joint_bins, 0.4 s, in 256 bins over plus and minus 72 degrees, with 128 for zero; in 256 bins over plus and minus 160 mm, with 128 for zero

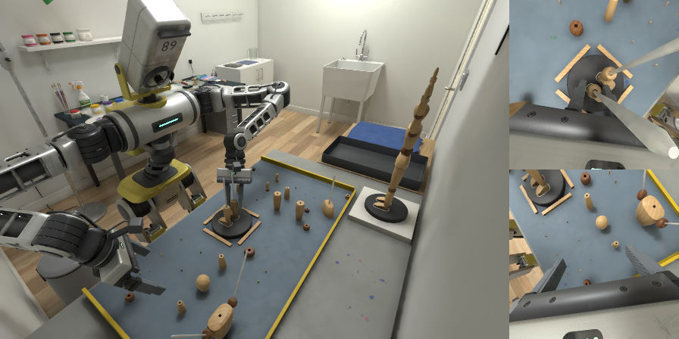R joints 83 88 -84 114 -69 68 -48, 383 -311 142, 17 47 -87, 94 -34 0, 110. L joints 97 35 -110 128 -115 51 43, 358 15 89, 24 -41 -88, -87 -50 0, 29. Torso joints 396. Base. Camera 785 -452 643, -49 67 -55, 81 58 -2

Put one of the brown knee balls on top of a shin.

127 124 128 128 127 126 131 162 131 131 129 131 132 129 126 68 128 128 128 128
